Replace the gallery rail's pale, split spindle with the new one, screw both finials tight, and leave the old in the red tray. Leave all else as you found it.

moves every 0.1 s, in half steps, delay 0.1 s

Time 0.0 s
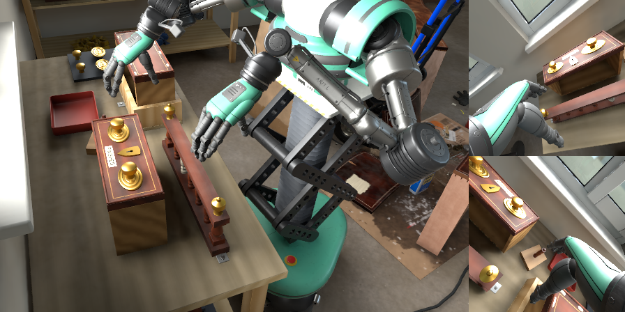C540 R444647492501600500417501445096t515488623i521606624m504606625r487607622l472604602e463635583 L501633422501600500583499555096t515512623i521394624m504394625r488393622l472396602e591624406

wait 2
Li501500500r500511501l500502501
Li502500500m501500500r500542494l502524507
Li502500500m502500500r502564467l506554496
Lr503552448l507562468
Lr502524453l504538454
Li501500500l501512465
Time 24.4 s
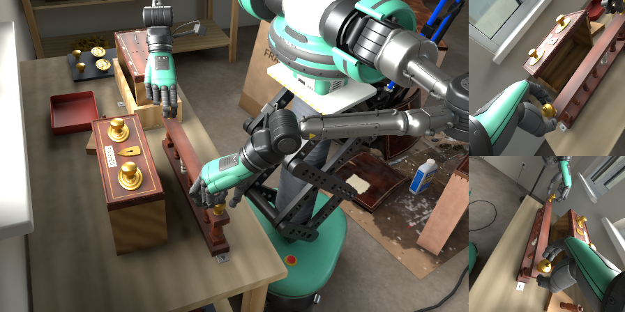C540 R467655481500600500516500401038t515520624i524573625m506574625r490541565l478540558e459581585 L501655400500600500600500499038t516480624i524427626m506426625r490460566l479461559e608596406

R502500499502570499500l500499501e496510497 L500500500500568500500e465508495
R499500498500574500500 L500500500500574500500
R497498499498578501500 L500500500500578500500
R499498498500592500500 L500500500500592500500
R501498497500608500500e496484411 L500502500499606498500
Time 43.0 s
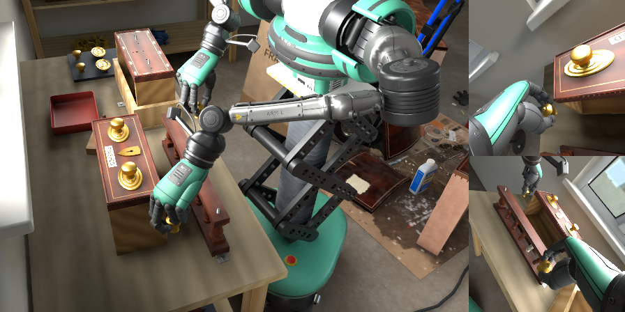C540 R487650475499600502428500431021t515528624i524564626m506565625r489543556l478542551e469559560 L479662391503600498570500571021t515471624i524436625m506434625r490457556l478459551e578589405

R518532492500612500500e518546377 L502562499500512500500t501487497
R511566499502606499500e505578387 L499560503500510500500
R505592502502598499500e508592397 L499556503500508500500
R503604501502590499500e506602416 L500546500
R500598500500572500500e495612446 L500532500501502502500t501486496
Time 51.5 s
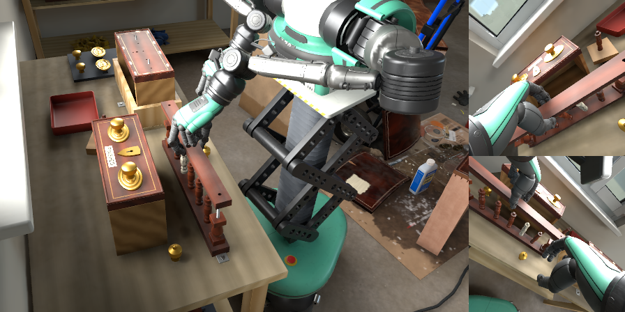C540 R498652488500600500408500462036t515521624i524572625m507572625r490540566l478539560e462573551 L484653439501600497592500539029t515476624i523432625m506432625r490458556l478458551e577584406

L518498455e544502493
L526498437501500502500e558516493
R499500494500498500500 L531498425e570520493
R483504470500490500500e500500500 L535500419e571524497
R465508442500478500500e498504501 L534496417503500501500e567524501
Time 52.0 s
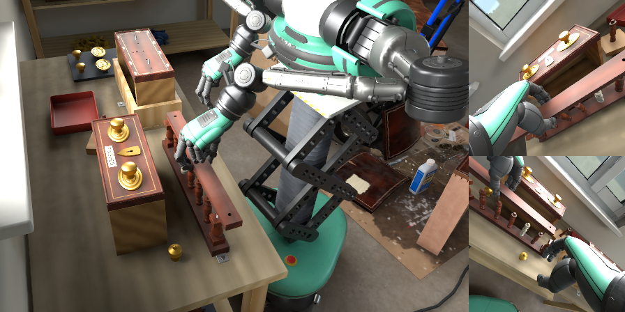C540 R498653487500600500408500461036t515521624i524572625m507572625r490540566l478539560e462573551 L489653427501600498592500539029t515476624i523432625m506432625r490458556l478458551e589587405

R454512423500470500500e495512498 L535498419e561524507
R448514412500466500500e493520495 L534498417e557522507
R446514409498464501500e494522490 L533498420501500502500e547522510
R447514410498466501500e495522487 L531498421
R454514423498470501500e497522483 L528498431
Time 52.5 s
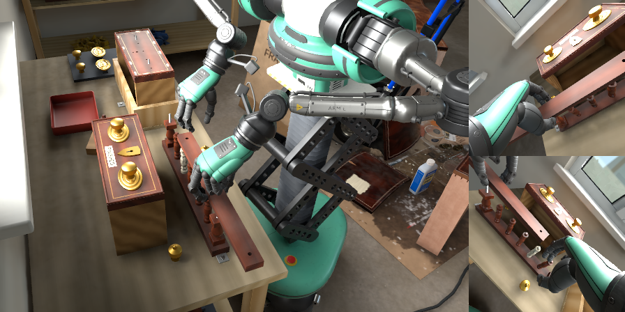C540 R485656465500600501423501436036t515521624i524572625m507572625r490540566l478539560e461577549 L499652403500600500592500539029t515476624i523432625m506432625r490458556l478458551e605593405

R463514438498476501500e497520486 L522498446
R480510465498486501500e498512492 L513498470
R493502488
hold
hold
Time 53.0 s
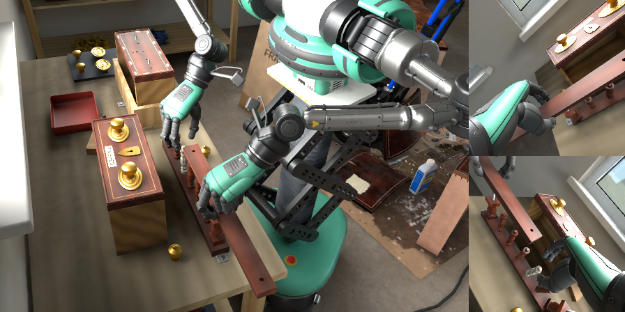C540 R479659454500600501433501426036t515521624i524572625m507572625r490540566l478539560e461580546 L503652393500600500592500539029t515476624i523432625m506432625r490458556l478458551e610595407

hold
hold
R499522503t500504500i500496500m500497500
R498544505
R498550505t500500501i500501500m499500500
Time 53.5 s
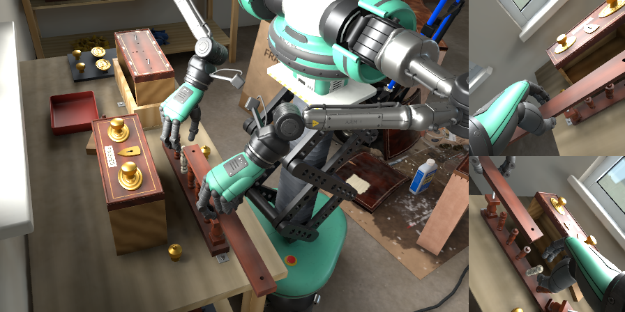C540 R479660454500600500433500426035t515522624i524571625m507571625r490540566l478539560e461581545 L503652393500600500592500539029t515476624i523432625m506432625r490458556l478458551e610595407

R499546503t500504500i500498500m500498500r500500499l500500499
R500546500t500501500i500499500m500499500r501500500l501500500e499520489
R502542499t500505499i500497500m500498500e500516488
R502524499t501510498i499495499m500495499r500501498l501501498
R501508502t500499500i500501500m500500501r499500500l500501500
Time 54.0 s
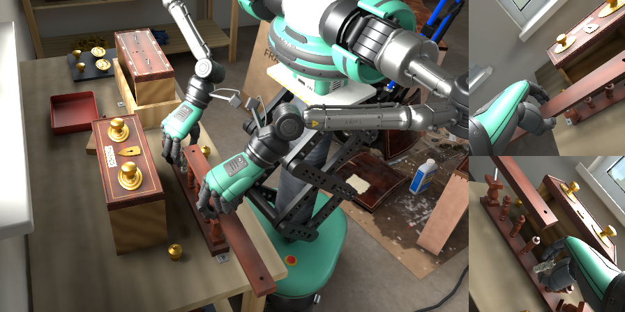C540 R478674454500600500433500426026t515527624i524568625m506568625r491540566l479539559e460588543 L503652393500600500592500539029t515476624i523432625m506432625r490458556l478458551e610596407

Rl500500501
Rt499498502i500499501m500499501
Rt500502501m500495500r500500501
Rt500504500i500495500m500494499
Rt500506500i500494500m500494500
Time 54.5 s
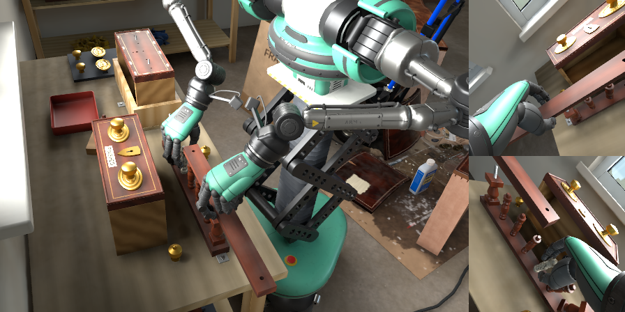C540 R479675455500600500433500426021t515529625i523565626m506564626r490540566l479539560e460589542 L503652393500600500592500539029t515476624i523432625m506432625r490458556l478458551e610595407

Rt500506500i500494500m500495500
Ri500494500m500495500 Lt501479494m500510496r500499500
Rt500501500i500499500m500494500
Rt500505498i500497499m500498499
R500500500t501512496i499494498m500497498r500500498l500500498
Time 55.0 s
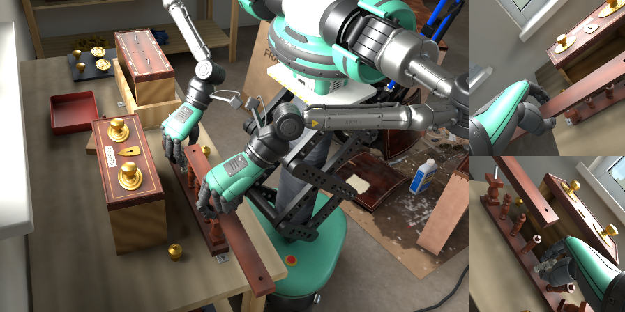C540 R478674455500600500433500426012t515532625i524560626m506558626r490540566l479539560e460589542 L503652393500600500592500539029t514476624i523432625m506432625r490457556l478458551e610595407

Rt502518494i499492497m499495496r500500497
Rt501514496i499493498m499495497l501500497
Rr500500497l501501497
Ri498492497m500495498r500500497
Rt502512496i498491497l501500498
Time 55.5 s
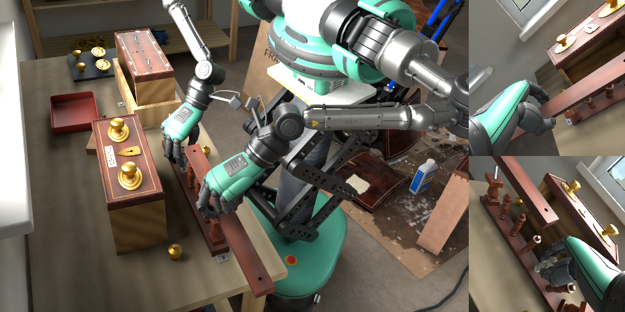C540 R478674455500600500433500426009t515535624i525560626m506558625r490540563l479539557e460589542 L503652393500600500592500539029t514476624i523432625m506432625r490457556l478458551e610595407

Rr500500497l500500498
R500494500t503513496i498491497l500500498
R500472500i497490497r500501497l500500498
R500444500r500501497l500501498
R499416503499500498500t502514495m500495498l500501498e502456524
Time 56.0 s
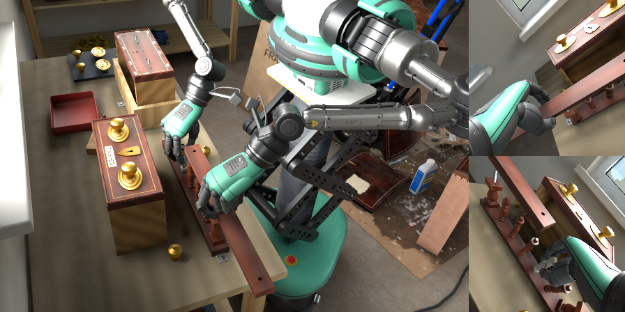C540 R478671454500600500433500426009t515535624i524560626m506557625r490540559l479540553e460588543 L503652393500600500592500539029t514476624i523432625m506432625r490457556l478458551e610595407

R494400506499498498500i498489496r500501498e503448535
R472406520496496497500t502515495m500494498r500501499l500501499e497456559
R450420537494494494500t503516495i498488496
R429440554492494491500r500502499 Lt503479494
R417456560492492491500i497489496m500494497
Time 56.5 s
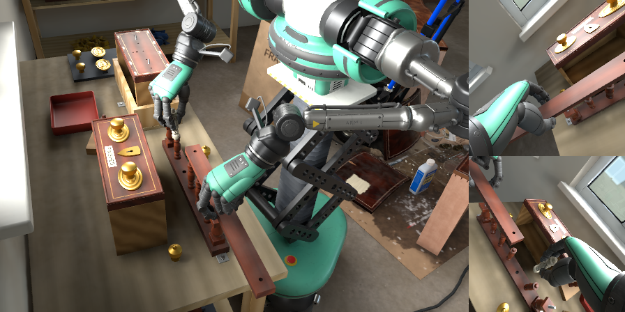C540 R473649458502600498435500424008t515535624i525560626m506557625r490542556l478541551e459577557 L503653393500600500592500539029t514476624i523432625m506432625r490457556l478458551e610595407

R412466563491492489500
R412468563491492489500e502522598
R412476563491492489500e509520589
R410484564493490488500
R408498565493490488500
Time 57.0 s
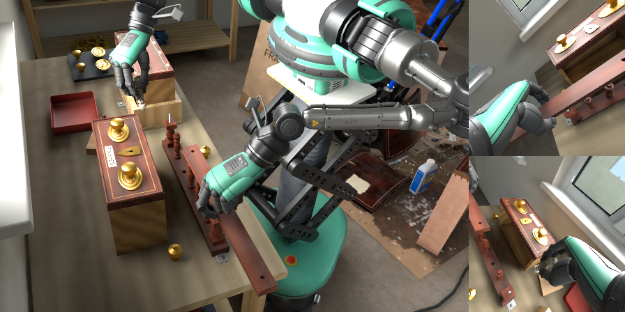C540 R448639476514598489441500419008t515535624i524560626m506557625r490543556l478542551e459582585 L503652393500600500592500539029t515476624i523432625m506432625r490457556l478458551e610595407

R408510565491490489500
R412526563491492489500
R416538563493492488500
R419548559493490488500e501536513
R421556556494490490500e498530501
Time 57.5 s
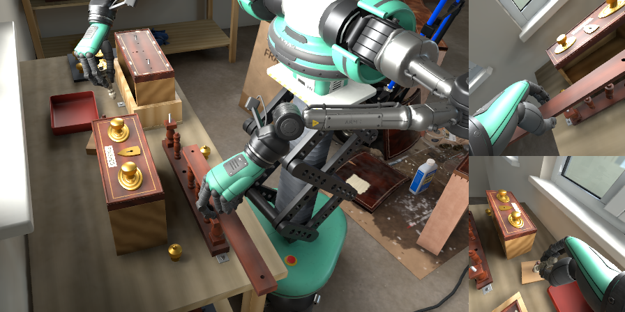C540 R425645493527595484448500415008t515535624i524560626m506557625r490543556l478542551e461593598 L503652393500600500592500539029t515476624i523432625m506432625r490457556l478458551e610596407

R423560555494492490500
R425560554494492490500
R426566556494492490500 L501502502502500499500
R426560553494492490500 L500498500
R438556544495492491500
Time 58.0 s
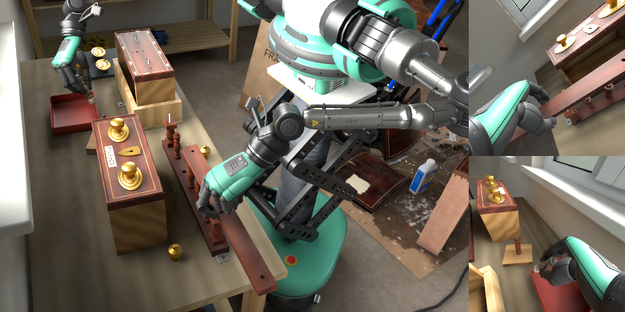C540 R405661508539590480455500411008t515535624i524560626m506557625r490543556l478542551e458603594 L503652393500600500592500539029t515476624i523432625m506432625r490457556l478458551e610595407

R456550532496494493500
R476530518
Lt501479494i499510497m500510497
Ri498488495m500495498
hold
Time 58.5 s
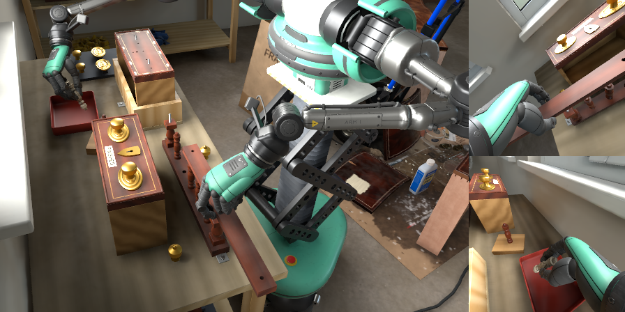C540 R397670513544587480458500409008t515535624i524560626m506557625r490543556l478542551e456611583 L503652393500600501592500539029t515476624i523432625m507432625r490457556l478458551e610595407

R500502500t503515495i498489496m500496498
R500516500t502512496i497490497m500497499
R500530500t502511497i497491497m500498499
R501532502t502509497i498491497
R499530503501500502500i498492497m500498499
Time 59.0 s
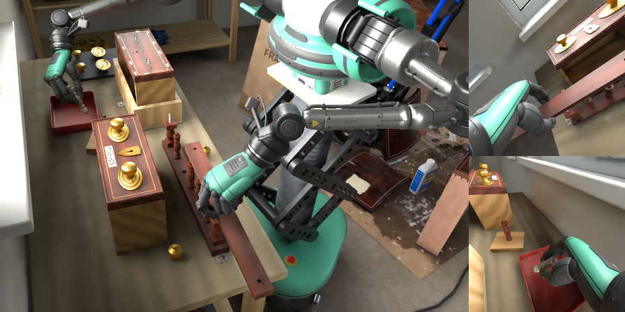C540 R397674513544588480458500409009t515535624i524560626m506557625r490543556l478542551e456612582 L503652393500600501592500539029t515476624i524432625m507432626r490457556l478458551e610595407

R495524503506500510500t502508497m500499499
R490520503509500520500t502508498i498493498
R490514506511500524500m501499500
R490516506511500524500t502508498
R491516505511500524500
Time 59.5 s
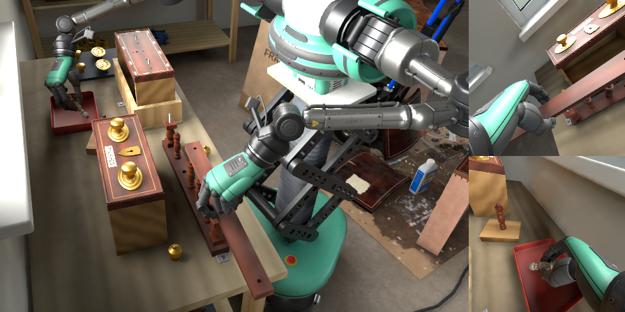C540 R394680514531594486458500409011t516533625i523560626m506559626r490543556l478542551e457613584 L503652393500600501592500539029t515476624i524432625m507432626r490457556l478458551e610595407

R493516504512500525500t500508498r500500501
R495516503512500525500i499494498
R497516502512500525500
R500516500512500525500
R502514499508500523500t501507499i500496499
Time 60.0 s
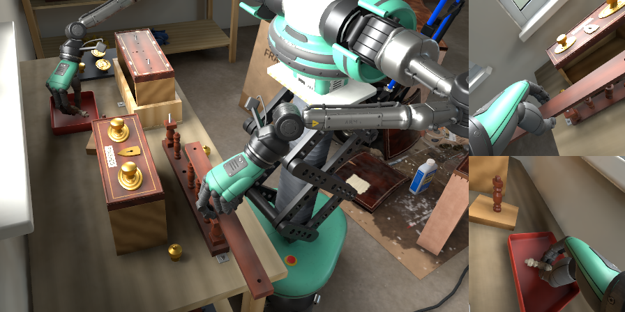C540 R392684516511599496458501409012t515532625i523559626m507560626r490543557l478542551e458611589 L503652393500600501592500539029t515476624i524432625m507432626r490457556l478458551e610595407

R502508499505500513500t500502500i500499500m500499500
Rt500494501i500505501m500505501r500499501l500500501
Rt499492501i500506501m500506501
R501502502500500500500t500493500i500505500m500506500
Rt500494500i500504500m500505500
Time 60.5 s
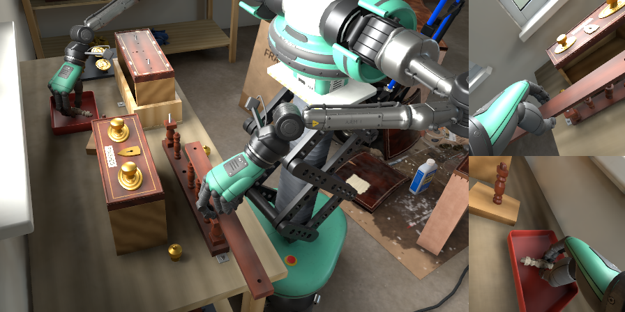C540 R392686515500600500458500409013t516533625i523561626m507561626r490542558l478542552e458609591 L503652393500600501592500539029t515476624i524432625m507432626r490457556l478458551e610595407

Rt500492500i500506500m500507500r500500502l500499501
Rt499491500i500507500m500508500l501498503
Rt499491500i501506500m500507500r500497504l500499502 Lt503479494m499511496
R500500500t499495500m499503500r500497504l501498503
R500482500t500495500i501504500m499503500r500498504l501498503
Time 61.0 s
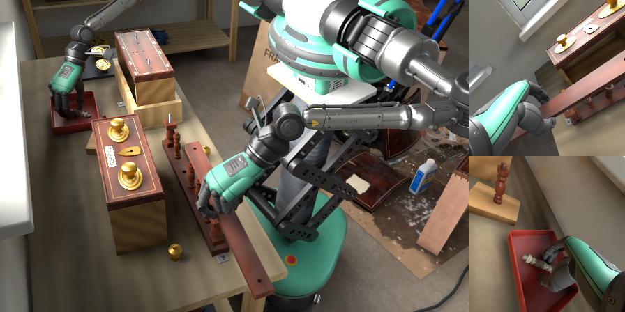C540 R392686516500600500458500409032t515523624i523569625m507570625r490541561l478540554e458609592 L503652393500600501592500539029t515476624i524432625m507432626r490457556l478458551e610595407

R500454500t500495500i500505500m499504500
R507438492t500499500i500503500m500502500r500500502l500500502e504468516
R522440478500502500500t500501500i500501500r500500502
R541448459500506500500i500499500
R560454439500508500500m500499500r500501501l500500501
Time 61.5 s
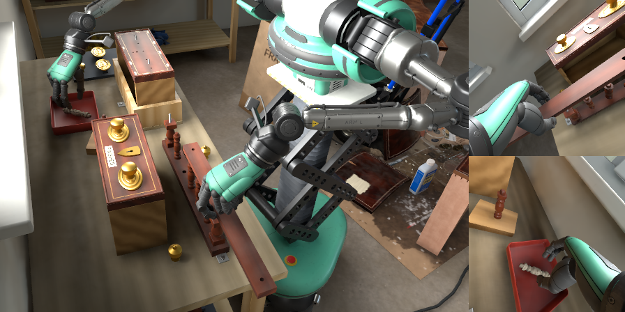C540 R395674513500600500457500410038t515520624i524573625m506573625r490539565l478538558e458604594 L503652393500600501592500539029t515476624i524432625m507432626r490457556l478458551e610595407

R571460426500508500500t500501500
R576462423500510500500l501501501e495468482
R576460423499510498500e493462472
R574460424499510498500
R566464431499510498500
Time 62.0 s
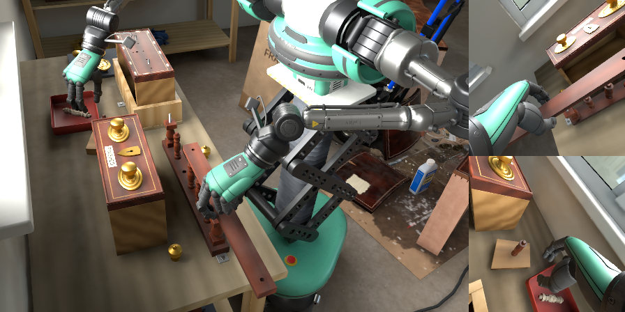C540 R414663493500600500449500414036t515521624i524572625m506572625r491540566l479539559e458596591 L503652393500600501592500539029t515476624i524432625m507432626r490457556l478458551e610596407

R558478444499508498500
R537486463
R514494485500502500500
hold
hold
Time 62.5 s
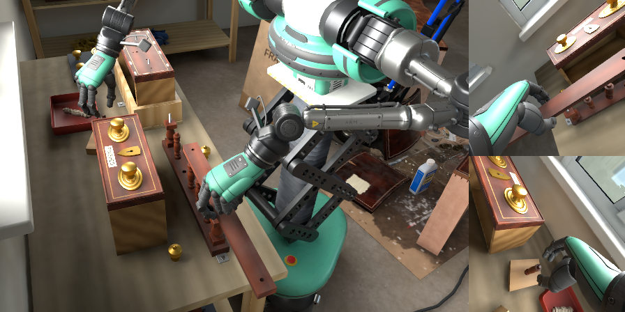C540 R424659483500600500445500417036t515521624i524572625m506572625r491540566l479539559e456592584 L503652393500600501592500539029t515476624i524432625m507432626r490457556l478458551e610595407

R503522496
R502544492t500502500i500497500m500497500
R503550494i500499500m500499500
R499548498t500507499i500497499m500497499r500500499l500500499e497512490
R500546500t500503500i500498500m500498500r499500500l500500501e497510490
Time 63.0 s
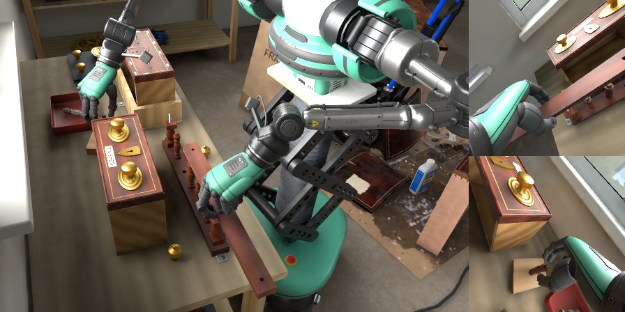C540 R424667481500600500445500417033t515523624i524570625m506571625r491540566l479539559e456595582 L503652393500600501592500539029t515476624i524432625m507432626r490457556l478458551e610595407

R501542502t500504499i500497499m500497499l500499500
R501526502t500499501i500500501m500499501r500500501l500500501
Rt500502500i500499500m500499500
Rt501508499i499497500m500496499r500500498l500501498
Rt500501500i500499500m500499500r499500500l500500499
